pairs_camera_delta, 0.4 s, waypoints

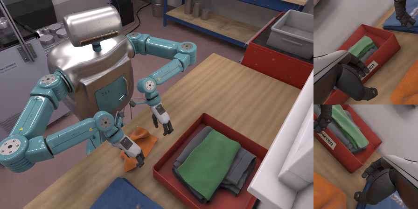R -95 225 813, 1 68 73, 82 41 -40, 40, tips 15 20 124, 21 74 125, 4 75 125. L 20 116 913, 1 69 72, -71 -51 50, 41, tips 15 -18 125, 21 -75 125, 4 -75 125. Base. Camera 867, 0 -68 -74

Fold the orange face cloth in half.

R: position x=-21 y=+29 z=+43 rotation rx=+0.7 ry=-1.2 rz=+1.2 grip=-4 thumb thumb_x=+0 thumb_y=+2 thumb_z=+0 index index_x=+0 index_y=-1 index_z=+0 middle middle_x=+0 middle_y=-1 middle_z=+0 | L: position x=-27 y=+34 z=+39 rotation rx=+1.3 ry=-0.3 rz=+1.3 grip=-7 thumb thumb_x=+1 thumb_y=-4 thumb_z=+0 index index_x=+0 index_y=+3 index_z=+0 middle middle_x=+0 middle_y=+2 middle_z=+0 | base forward=+0 left=+0 turn_left=+0.0
